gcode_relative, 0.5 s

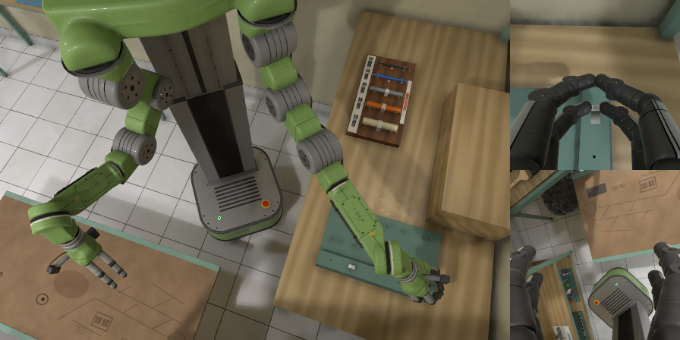R 420 -421 137, 30 -2 -95, -72 -66 -21, 126, tips 18 -74 147, 18 74 147, -18 74 147, -18 -74 147. L 746 453 82, 41 57 -71, 81 -59 0, 0, tips 18 6 146, 18 -7 146, -18 -11 146, -18 13 146. Base. Camera 701 25 1094, -41 6 -91, 28 96 -7

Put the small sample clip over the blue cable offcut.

T2 G91 G1 X-23.1 Y6.7 Z56.2 A-0.2 B0.3 C-4.3 S0.0
